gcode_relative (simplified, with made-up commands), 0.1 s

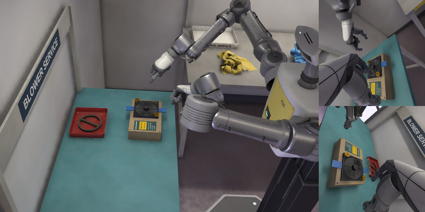R 598 -411 191, 31 -23 -92, 65 76 3, 39, tips 12 13 134, 16 89 135, 7 47 80, -11 44 71. L 495 -189 190, 32 19 -93, -52 86 0, 39, tips 12 -13 134, 16 -89 135, 7 -47 79, -11 -43 71. Base. Camera 637 936 1162, -4 -76 -65, -100 0 6

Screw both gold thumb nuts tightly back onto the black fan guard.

T1 G91 G1 X-4.6 Y-2.4 Z2.4 A-0.7 B-0.3 C1.8 S38.9
T2 G91 G1 X-4.7 Y3.0 Z2.9 A0.4 B-0.9 C0.7 S39.0
